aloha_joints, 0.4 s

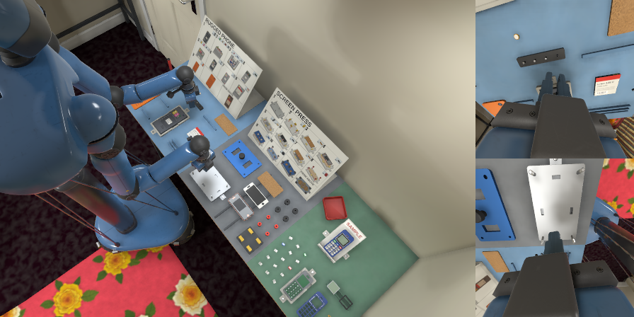R joints 12 -12 125 0 -112 69, 367 -271 90, 0 0 -100, -99 -15 0, 0. L joints -21 14 89 0 -102 -2, 518 60 53, -1 0 -100, -38 -93 0, 13. Torso joints 747. Base. Camera 151 -775 1407, 25 31 -92, 79 -62 0
[-0.359, 0.244, 1.559, -0.004, -1.786, -0.030, 0.13, 0.205, -0.214, 2.188, -0.001, -1.953, 1.211, 0.00, 0.747, 0.000, 0.000, 0.000]

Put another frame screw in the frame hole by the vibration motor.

[-0.317, 0.355, 1.363, -0.006, -1.695, -0.072, 0.13, 0.205, -0.215, 2.189, -0.001, -1.953, 1.211, 0.00, 0.747, 0.000, 0.000, 0.000]
